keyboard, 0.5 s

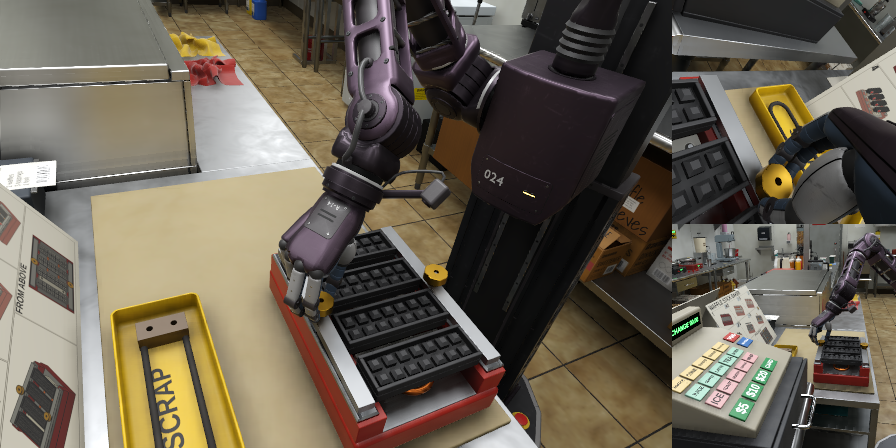R 23 368 350, 1 100 1, -61 1 -80, 21, tips 12 22 104, 20 57 106, 5 56 105, -9 34 49, -18 34 44. Base. Camera 484, 7 60 80, 99 -11 0

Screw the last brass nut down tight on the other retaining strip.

> r1 e54 x15 thumb 0 8 -3 index 0 -4 -1 middle 0 -2 -1 ring 0 1 0
